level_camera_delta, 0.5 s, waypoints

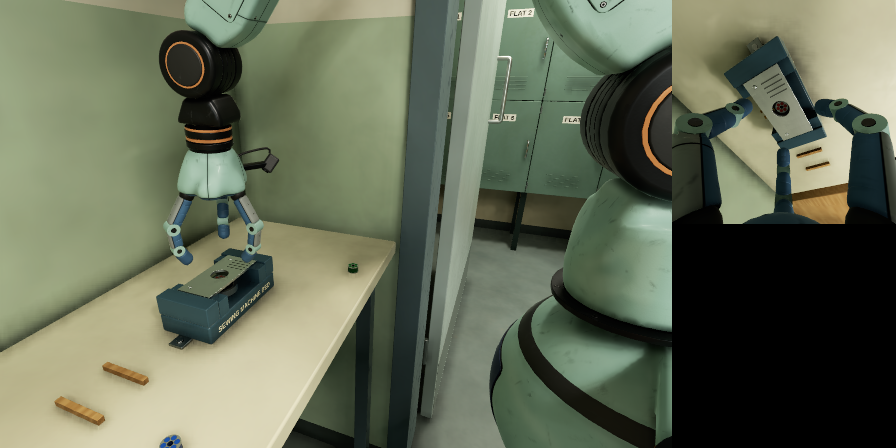R -176 243 511, -6 100 6, 14 7 -99, 80, tips 0 -48 147, 41 24 146, -42 23 148. Base. Camera 356, 0 38 93, 100 1 0

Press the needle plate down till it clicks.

R519447492530500526511t500495499i505503500m497503498 B500500500
